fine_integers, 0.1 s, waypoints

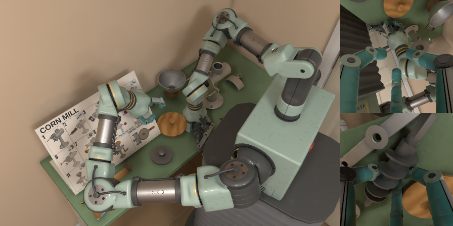R 356 -121 18, -5 -2 -100, 87 49 -5, 11, tips 0 -26 144, 7 4 141, -5 4 142. L 434 50 270, -17 -61 -77, 95 -30 2, 36, tips 0 26 146, 22 -13 146, -22 -13 146. Base. Camera -36 660 1227, 34 -51 -79, -83 -55 0
35642,-12086,1752,-15665,-26883,715,1126,0,-2564,14384,726,441,14062,-533,416,14211,43420,5039,27028,21156,15409,-7380,3564,0,2612,14642,2236,-1260,14622,-2240,-1254,14622,0,0,0

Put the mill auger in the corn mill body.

35890,-12097,2037,-15559,-26992,629,1221,0,-508,13329,-1580,-950,12251,1817,-946,12146,43400,5051,27086,21209,15381,-7347,3602,0,2637,14615,2274,-1268,14633,-2277,-1263,14633,5,59,0
